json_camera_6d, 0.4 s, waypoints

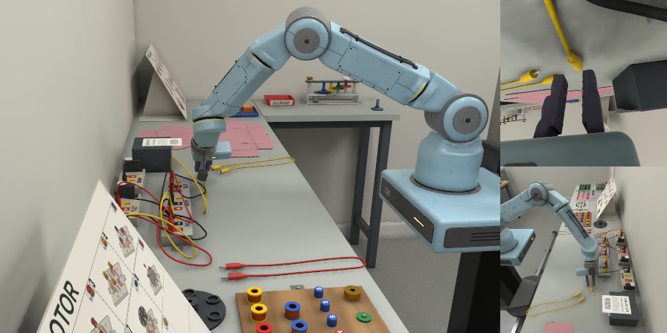R -142 2 1426, -20 61 77, -95 8 -31, 18. Base. Camera 511, 2 -94 -33
{"arm": {"position": [-0.142, 0.002, 1.426], "rotation": [0.246, 0.792, -0.558, -0.948, 0.078, -0.308], "gripper": 0.018}, "base": [0.000, 0.000, 0.000]}

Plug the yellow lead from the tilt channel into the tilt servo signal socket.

{"arm": {"position": [-0.145, 0.019, 1.439], "rotation": [0.246, 0.793, -0.557, -0.948, 0.077, -0.309], "gripper": 0.018}, "base": [0.000, 0.000, 0.000]}
